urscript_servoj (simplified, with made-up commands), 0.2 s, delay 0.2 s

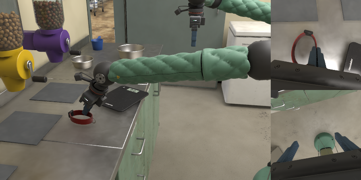R joints 102 23 -85 104 103 -97 82, 690 67 233, 0 0 -100, 0 -100 0, 110. L joints 100 43 -115 57 111 -47 -8, 1092 501 47, 49 -15 -86, -29 -96 1, 1. Torso joints 596. Camera 712 1371 564, 18 -89 -42, -98 -19 -2
right: servoj([1.7864, 0.4046, -1.4772, 1.8097, 1.7974, -1.6925, 1.4282])
right: rq_move(0)
left: servoj([1.7461, 0.7478, -2.0111, 0.9902, 1.9339, -0.8284, -0.1417])
left: rq_move(252)
set_torso([0.596])

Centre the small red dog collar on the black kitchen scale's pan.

right: servoj([1.7859, 0.4040, -1.4776, 1.8083, 1.7970, -1.6924, 1.4274])
left: servoj([1.8602, 0.7624, -2.0906, 1.2106, 1.8275, -0.8069, 0.0915])
left: rq_move(255)
